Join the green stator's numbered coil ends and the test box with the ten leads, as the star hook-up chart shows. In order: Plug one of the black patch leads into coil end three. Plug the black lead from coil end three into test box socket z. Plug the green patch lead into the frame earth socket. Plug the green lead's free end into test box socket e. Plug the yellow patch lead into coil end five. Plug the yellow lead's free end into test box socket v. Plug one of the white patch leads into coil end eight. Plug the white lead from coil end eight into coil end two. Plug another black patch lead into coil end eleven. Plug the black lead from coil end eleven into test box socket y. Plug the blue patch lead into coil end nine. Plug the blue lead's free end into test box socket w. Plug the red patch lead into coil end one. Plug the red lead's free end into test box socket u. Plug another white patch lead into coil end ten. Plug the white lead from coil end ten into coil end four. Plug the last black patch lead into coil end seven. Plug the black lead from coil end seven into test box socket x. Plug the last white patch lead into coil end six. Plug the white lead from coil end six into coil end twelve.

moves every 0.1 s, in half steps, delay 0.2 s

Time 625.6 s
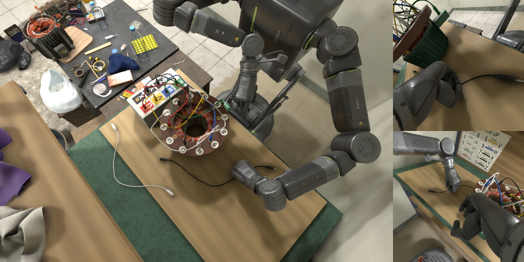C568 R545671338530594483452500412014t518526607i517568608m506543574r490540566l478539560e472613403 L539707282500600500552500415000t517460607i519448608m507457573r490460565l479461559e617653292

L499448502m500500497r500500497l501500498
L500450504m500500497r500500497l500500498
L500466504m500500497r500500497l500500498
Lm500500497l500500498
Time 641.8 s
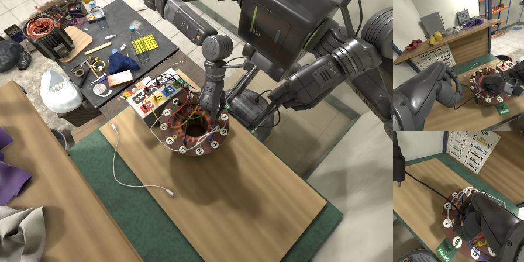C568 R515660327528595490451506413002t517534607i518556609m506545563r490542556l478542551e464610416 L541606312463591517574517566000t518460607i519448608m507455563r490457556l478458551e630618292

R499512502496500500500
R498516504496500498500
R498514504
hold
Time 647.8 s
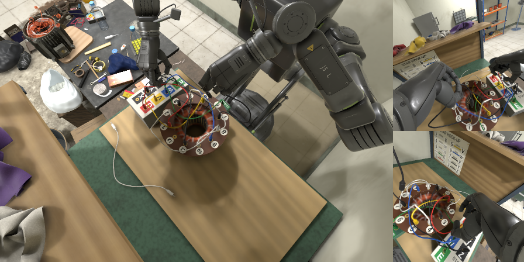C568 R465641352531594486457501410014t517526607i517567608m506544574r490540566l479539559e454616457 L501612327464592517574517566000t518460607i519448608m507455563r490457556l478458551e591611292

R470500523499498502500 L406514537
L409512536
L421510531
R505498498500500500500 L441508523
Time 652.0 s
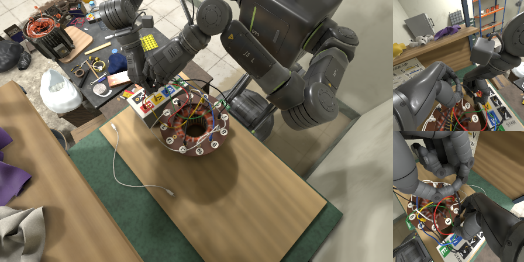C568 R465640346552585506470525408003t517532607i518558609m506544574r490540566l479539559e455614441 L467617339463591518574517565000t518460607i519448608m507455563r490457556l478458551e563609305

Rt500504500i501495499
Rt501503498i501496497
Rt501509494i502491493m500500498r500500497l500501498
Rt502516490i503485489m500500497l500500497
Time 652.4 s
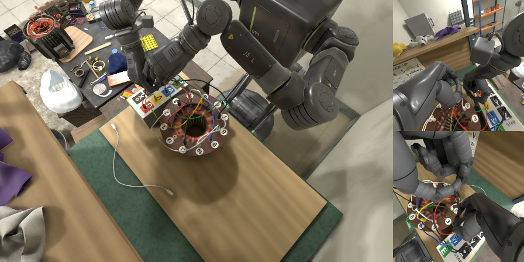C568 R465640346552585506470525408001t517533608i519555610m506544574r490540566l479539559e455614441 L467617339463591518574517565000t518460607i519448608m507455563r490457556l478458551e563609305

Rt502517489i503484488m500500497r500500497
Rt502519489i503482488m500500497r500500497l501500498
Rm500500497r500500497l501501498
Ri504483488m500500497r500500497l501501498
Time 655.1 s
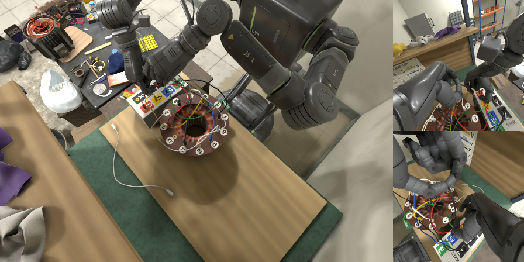C568 R460641348550586506469524408014t517526606i517567607m507544574r490541566l479539560e454615443 L467617339463591518574517565000t518460607i519448608m507455563r490457556l478458551e563609305

hold
hold
hold
hold
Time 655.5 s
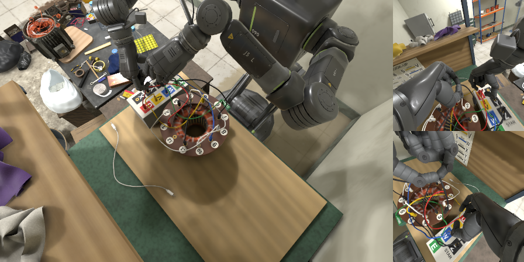C568 R457641351547588505469522407014t517526606i517567607m507544574r490541566l479539560e454615445 L467617339463591518574517565000t518460607i519448608m507455563r490457556l478458551e563609305

R520496488501500498500
R538494475502500496500
R546494472t500503499i500497499l500500499
R537492481t500501500i500499500
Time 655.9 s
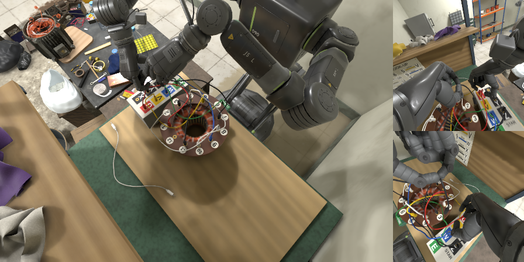C568 R459641349548588506469523408014t517526606i517567607m507544574r490541566l479539560e455615443 L467617339463591518574517565000t518460607i519448608m507455563r490457556l478458551e563609305

R523494490t500503499i500497499r500500499
Rt500499501i500501501r499500500
R504498502
Rr500500501l500500501
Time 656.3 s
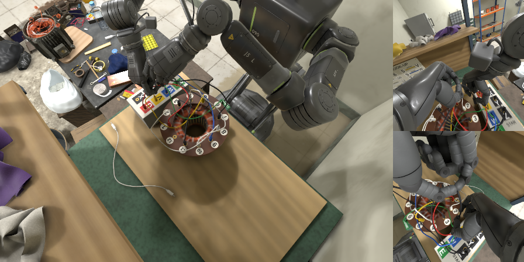C568 R465640345548587506470524408011t517528606i518565607m507544574r490541565l479539559e455614441 L467617339463591518574517565000t518460607i519448608m507455563r490457556l478458551e563609305

Rt500500499i500499500
R502496501t500501500i500499500
R501496503t500503500i500497500
Rt500505500i500495500
hold
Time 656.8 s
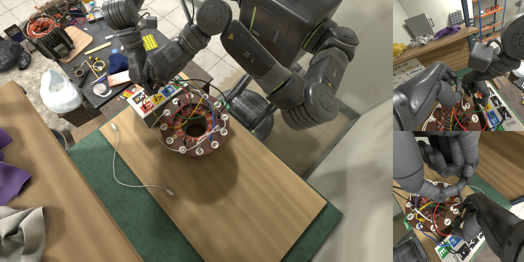C568 R465640346549587506470524408012t517528606i518566608m507544574r490540566l479539560e455614441 L467617339463591518574517565000t518460607i519448608m507455563r490457556l478458551e563609305

Ri500495500
Rt500502500i500495500
Rt500502500i500495500
Rt500502500i500495500
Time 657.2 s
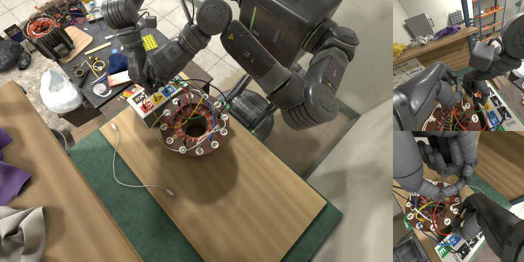C568 R465640346549587506470523408005t517532606i518561608m507544574r490540566l479539560e455614441 L467617339463591518574517565000t518460607i519448608m507455563r490457556l478458551e563609305

Rt500503500i500495500
Rt500499500i500499500
Rt501506497i501494496m500500499r500500498l500501498
Rt502512492i503489491m500500497r500500497l501500497
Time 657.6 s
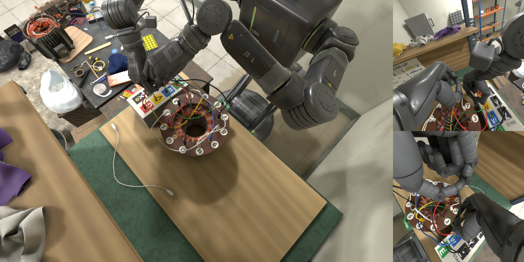C568 R465640346549587506470523408001t517534607i518556609m507544574r490540566l479539560e455614441 L467617339463591518574517565000t518460607i519448608m507455563r490457556l478458551e563609305

Rt502517490i503485489l501500497
Rm500500497r500500497l501500497
Rt502518489i504484489m500500497r500500497
Rm500500497l500500498
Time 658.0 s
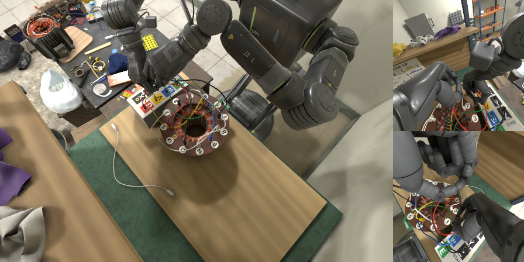C568 R465640346549587506470523408001t518534607i519556608m507544571r490540564l479539557e455614441 L467617339463591518574517565000t518460607i519448608m507455563r490457556l478458551e563609305

Rm500500497r500500497l500500498
hold
Rt501514492i503487492m500500498
Rt500505498i501495498m500500501r500500501
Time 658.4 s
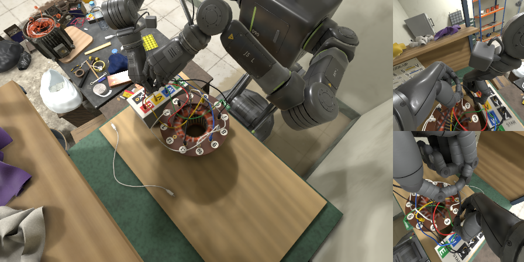C568 R465640346549587506470523408001t518534607i519556608m507544568r490540561l479539555e455614441 L467617339463591518574517565000t518460607i519448608m507455563r490457556l478458551e563609305

Rt500499500i500501500l500500501
Rt500498500
Rt500497500i500503500
Rt500496500i499507500m500500502r500500502l500500501
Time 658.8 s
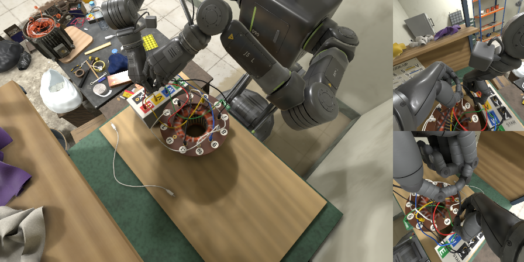C568 R465640346549587506470523408001t518534607i519556608m507544568r491540560l479539554e455614441 L467617339463591518574517565000t518460607i519448608m507455563r490457556l478458551e563609305

Rt500494500i499509500l500500502
Rt500496500m500500504r499501503l500500503
Rt500498500m499500504r499500503
Rr500500502
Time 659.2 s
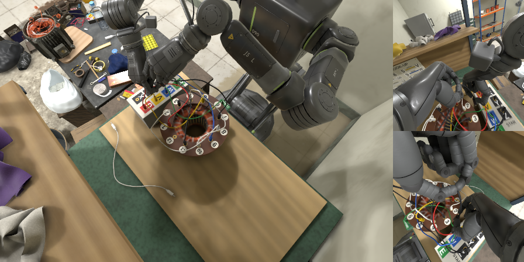C568 R465640346549587506470523408009t518529607i518562608m507544569r491540562l478539556e455614441 L467617339463591518574517565000t518460607i519448608m507455563r490457556l478458551e563609305

Rm500500502r500500502l500500502
hold
Rm500500501l501500501
hold
hold
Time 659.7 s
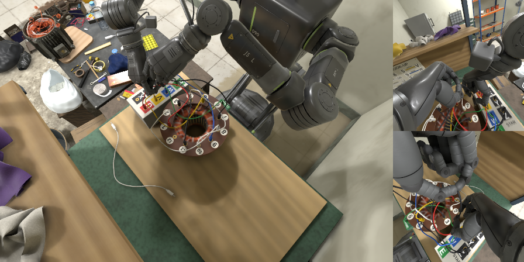C568 R465640346549587506470523408013t518527607i518566608m506544574r490541566l479539559e455614441 L467617339463591518574517565000t518460607i519448608m507455563r490457556l478458551e563609305

R504498500t500501499
R505498498t499503500i500497500
Rt500505500i501494500
hold
Rt500503500i500494500
Rt500502500i500494500
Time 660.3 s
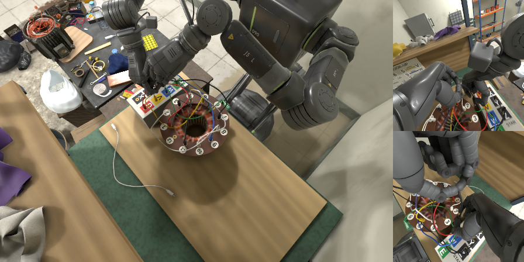C568 R465640346549587506470523408007t518531607i518562608m506544574r490541566l479539559e455614441 L467617339463591518574517565000t518460607i519448608m507455563r490457556l478458551e563609305

Rt500502500i501494500
Rt500502500i501494499
Rt500500499i500499499
Rt501506496i501494495m500500499r500500499l500500499
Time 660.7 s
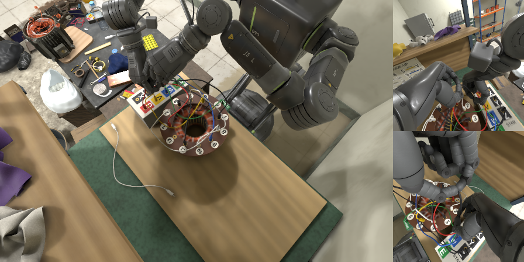C568 R465640346549587506470523408002t518533607i519556609m506544574r490541566l479539559e455614441 L467617339463591518574517565000t518460607i519448608m507455563r490457556l478458551e563609305

Rt501512493i502489492m500500497r500500497l500500497
Rt502517490i504484489
Ri503484489m500500497r500500497
Rt502517490i502483489m500500497r500500497l501501498
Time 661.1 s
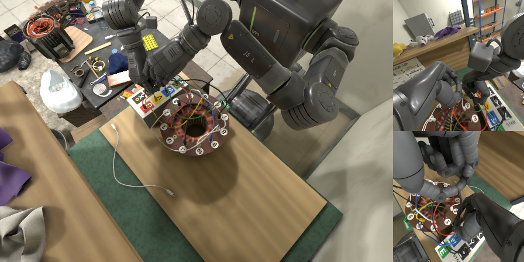C568 R465640346549587506470523408001t518534607i520555608m506544572r490541563l479539557e455614441 L467617339463591518574517565000t518460607i519448608m507455563r490457556l478458551e563609305

Rm500500497l501501498
Rm500500497r500500497l501501498
R499498497t501518489m500500497l500500498 L499498497
R477500488498500504500m500500497r500501497l500500498e503496486 L482504486
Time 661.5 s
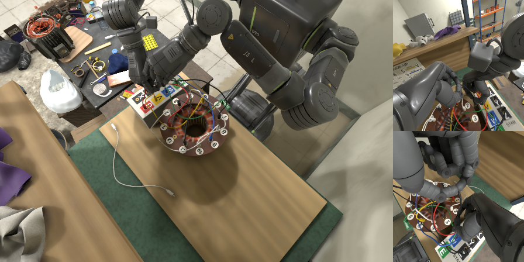C568 R465640346549587506470523408001t518533607i519555609m506544569r490541561l479540555e455614441 L467617339463591518574517565000t518460607i519448608m507455563r490457556l478458551e563609305

R451504477495500509500e505496478 L463512476
R429510472491498513500m500500497r500501498l500501498 L450524471
R421518479490498515500 L446536478
R420524501490498515500 L448544500497498501500
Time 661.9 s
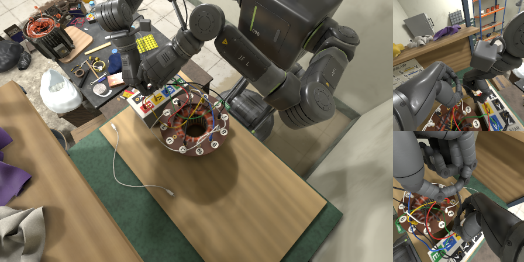C568 R458641342545589504469520407001t518533607i519555609m506544565r490541558l479540553e455614439 L462619336463591518574517565000t518460607i519448608m507455563r490457556l478458551e562610306

R428532525490498515500m500501499r499501499l500501499 L453552525
R436542545490498515500 L459558544
R446552551491498513500 L462564550
R460562551493498510500e491534556 L468568549
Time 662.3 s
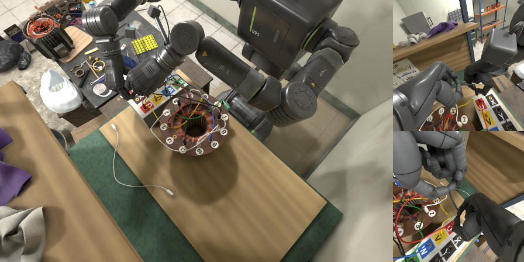C568 R442647343536593499469511405001t518533607i519555609m506544563r490542556l478542551e455618438 L451629336463592517574517565000t518460607i519448608m507455563r490457556l478458551e555615310

R475568543495500506500e494532554 L476570542
R488568527497500505500 L489568526
R499560511 L499560511e498530499
R504534500 L503536499
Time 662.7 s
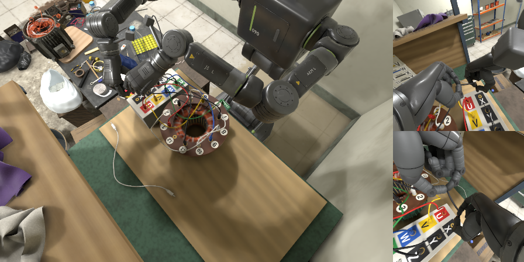C568 R433663353530595494469504405002t518533607i519555609m506545563r489542556l478542551e453627451 L444645347463592517574518565000t518460607i519448608m507455563r490457556l478458551e548623316

R505512498
hold
hold
hold
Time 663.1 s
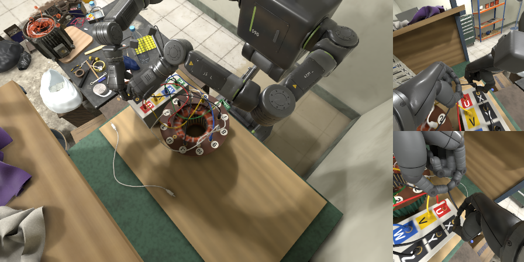C568 R433668353529595494470504405002t518533607i519555609m506545563r489542556l478542551e452629452 L444650346463591517573518566000t518460607i519448608m507455563r490457556l478458551e548625315

hold
R501506498501500503500 L503512499
R502514496501500507500 L501524498
R503518499 L501530498
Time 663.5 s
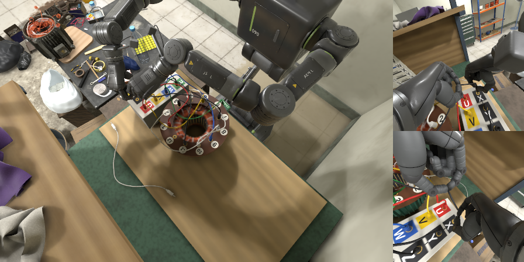C568 R433668353529595494470503405002t518533607i519555609m506545563r489542556l478542551e452629452 L443650346463591517573518565000t518460607i519448608m507455563r490457556l478458551e548625315

R503514499501500503500 L503524499
R502506501 L504514500
hold
hold
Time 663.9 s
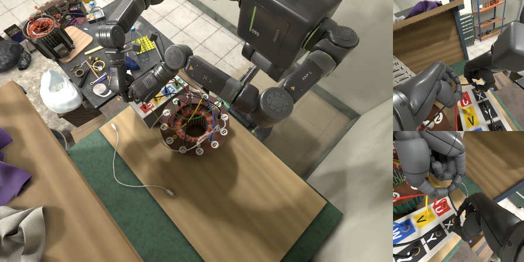C568 R433671353527596494469503405002t518533607i519555609m506545563r489542556l478542551e453630452 L443656346463591517574518565000t518460607i519448608m507455563r490457556l478458551e548629315

hold
hold
L502498501
R503504499t502521485i504481486r500501500
R502508501t503527480i506476481
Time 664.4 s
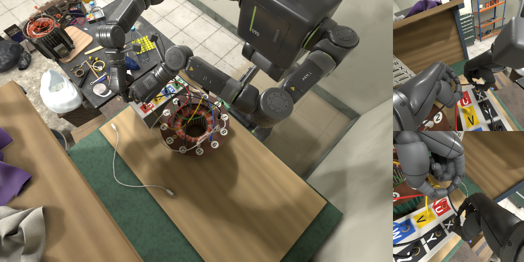C568 R433671353526596495469503405002t518533607i519555609m506545563r489542556l478542551e452630452 L443656346463591517574518565000t518460607i519448608m507455563r490457556l478458551e548629315

R504514502t503527479i506475480
R504520502502500501500t503528479i506474479
R503524504
R503524504
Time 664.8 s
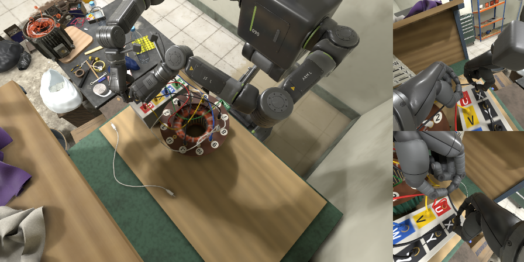C568 R433672353526596494469503405001t518534607i519555609m506545563r490543556l478542551e452630452 L443656346463591517573518565000t518460607i519448608m507455563r490457556l478458551e548629315

R503528506
R503528506
hold
hold
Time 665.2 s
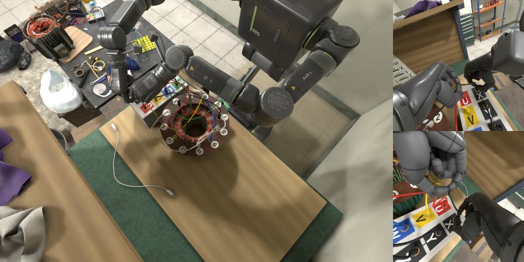C568 R433673353526596494469502405001t518534607i519556609m506545563r490543556l478542551e453631452 L444656346463591517573518565000t518460607i519448608m507455563r490457556l478458551e548629315

R503530506
R504532509
R503526506
hold
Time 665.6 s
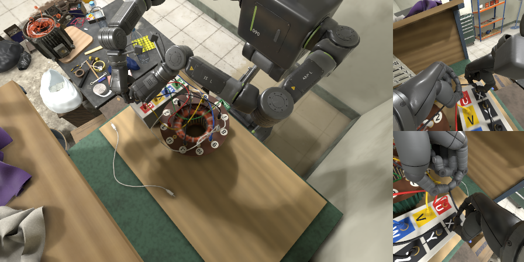C568 R433674353526596494469502405001t518535607i519556609m506545563r490543556l478542551e453632453 L443656346463591517573518565000t518460607i519448608m507455563r490457556l478458551e548629315

hold
hold
hold
hold
R504516505
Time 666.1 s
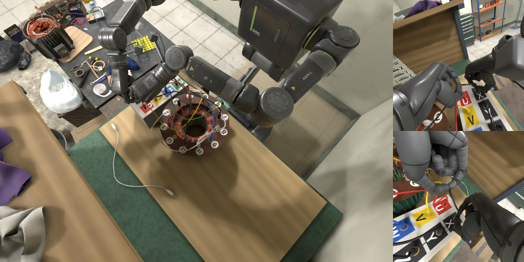C568 R433674353526596494469502405001t518535607i519556609m506545563r490543556l478542551e453632453 L444656346463591517573518565000t518460607i519448608m507455563r490457556l478458551e548629315

R504508502
R502498501
R503492499e500490496
R503490499i506473478
hold
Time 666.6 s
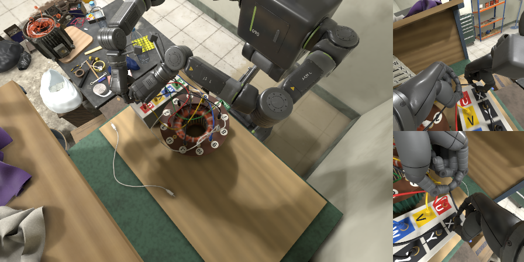C568 R433674353526596495470503405001t518535607i519556609m506545563r490543556l478542551e452632452 L443656346463591517574518565000t518460607i519448608m507455563r490457556l478458551e548629315

hold
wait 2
R504492500
R505488498
hold
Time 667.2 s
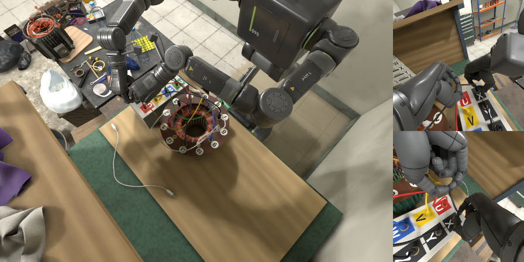C568 R432673353526596495469504405000t518535608i519556609m506545563r490543556l478542551e453630452 L443656346463591517574518565000t518460607i519448608m507455563r490457556l478458551e548629315

hold
L504496500
R504494500 L509492505
R504496500t504522484i505478483 L514488507i504516488
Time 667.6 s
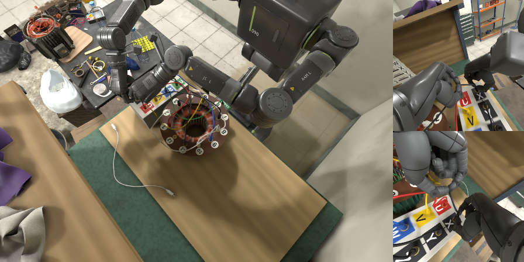C568 R432673353526596495469504405000t517535608i519555610m506545563r490543556l478542551e453630452 L443656346463591517574518565000t518460607i519448608m507455563r490457556l478458551e548629315

Rt501508495i501492495 L512488507t501490493i502507493m500500502r500501502l500501501
Rt500499500i500501500 Lt500507498i499491498m500501504r500501503l501501503
Ri500502500 Lt499517498i497479499m500501509r500502508l501502507
Rt500498500i500503500 Lt499522500i497478500m500501506r500501505l500502505
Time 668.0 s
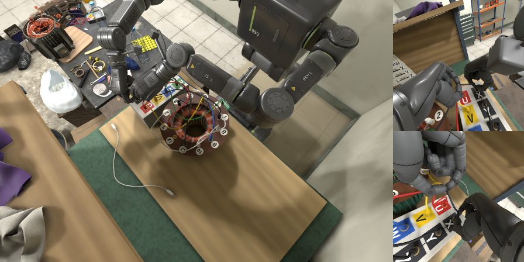C568 R433673353526596495469503405001t517534608i518555610m506545563r490543556l478542551e453630453 L445655347463591517573518566000t517460606i519446607m507456565r490458557l478459552e548628314

Rt500497500i500503500 Lt499515502i498485501m499500506l500501502
Rt500495499i499506499m500499504r500498503l500498503 Lt499507500i499495500m499500504r500500502l500500502
Rt500497499m500498507r500497504l500499503 Lt500502500
Rt501499499i500504499m500499509r500498507l501498506 Lr500500502
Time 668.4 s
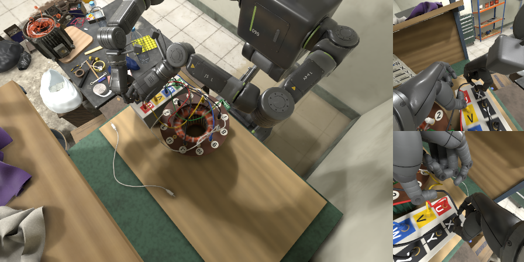C568 R433673353526596495470503405004t517532608i518558610m506545563r490543556l478542551e453630452 L445655347463591517573518565023t516480607i516425607m506457572r490459562l478461557e548628315

Ri500501499l501500504 Lr500500502l501500501
Rm500501504r500500504l500500503 L504494500
Rt500501500m500500502l500500502 L507472495r500501501l500500501
R503492499t500498500i500503500m500500502r500500502 L513446489
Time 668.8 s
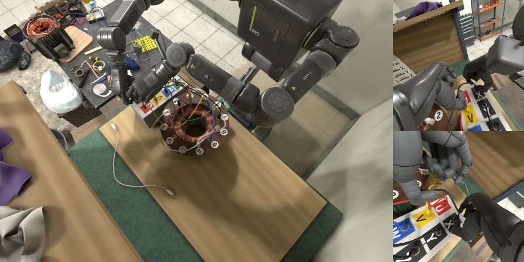C568 R433673353526596495470503405008t518530607i518563608m506543572r490540564l478540557e453630452 L445655347463591517574518565025t517481606i516425607m506457574r490459565l479461559e548628315

R502474501t500496500i500505500 L523426478e516458486
R501450503l501500501 L529422470
R498430508i499502500r500500501 L530428468
R497418514 L527444474
